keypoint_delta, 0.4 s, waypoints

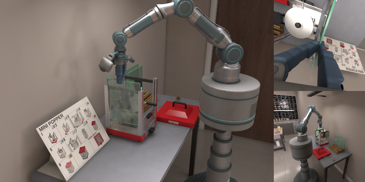R -97 583 1521, -1 100 -1, -42 -2 -91, 3. Base. Camera 959, 0 39 92, 100 0 0

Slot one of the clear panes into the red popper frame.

R500536499499500496502500505 B501499500
